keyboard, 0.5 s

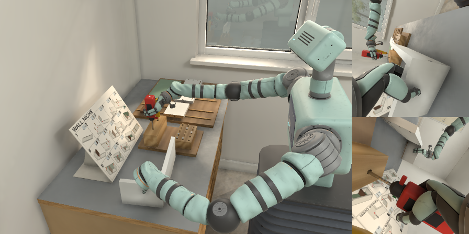R -167 722 1217, -93 36 -3, 1 -7 -100, 18, tips 14 8 104, 18 42 99, 4 34 89. L -133 825 814, -37 92 10, -27 -1 -96, 11, tips 15 -25 104, 21 -49 105, 6 -48 105. Base. Camera 912, -1 52 85, 100 2 0

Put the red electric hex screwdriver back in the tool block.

R> a1 f27 s1 x15 L> x11 index 0 1 -2
